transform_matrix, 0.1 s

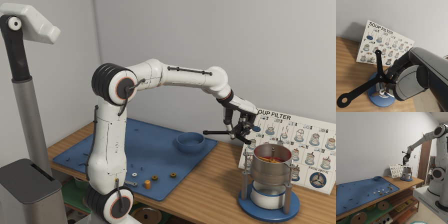R 655 -42 316, -1 0 -100, 96 -29 -1, 11, tips 22 49 176, 34 81 179, 9 82 178, -15 61 79, -32 60 72. Base. Camera -442 -795 1036, 63 65 -42, 71 -71 -4
matrix: 0.293 0.956 -0.009 0.655 0.956 -0.293 0.002 -0.042 -0.001 -0.009 -1.000 0.316; gripper: 0.011; thumb: 0.022 0.049 0.176; index: 0.034 0.081 0.179; middle: 0.009 0.082 0.178; ring: -0.015 0.061 0.079; little: -0.032 0.060 0.072
base: 0.000 0.000 0.000

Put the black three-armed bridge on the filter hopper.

matrix: 0.301 0.954 -0.002 0.678 0.954 -0.301 -0.002 -0.101 -0.003 -0.002 -1.000 0.320; gripper: 0.000; thumb: 0.027 0.083 0.162; index: 0.030 0.062 0.171; middle: 0.008 0.066 0.171; little: -0.031 0.060 0.072
